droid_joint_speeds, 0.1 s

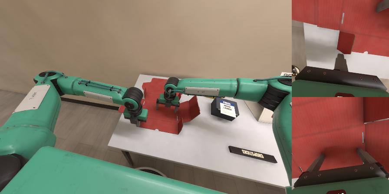R joints 92 21 -107 99 -90 74 -103, 551 -35 15, 0 0 -100, 1 -100 0, 110. L joints 83 41 -93 133 81 -86 93, 387 117 52, 0 -4 -100, 0 -100 4, 0. Torso joints 514. Base. Camera 131 16 547, 68 15 -72, 21 -98 0

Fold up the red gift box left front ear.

[0.00, 0.01, 0.00, 0.00, 0.00, 0.00, -0.01, 0.00, -0.02, 0.09, -0.01, 0.05, -0.03, 0.01, -0.03, 1.00, 0.001, 0.000, 0.000, 0.00]
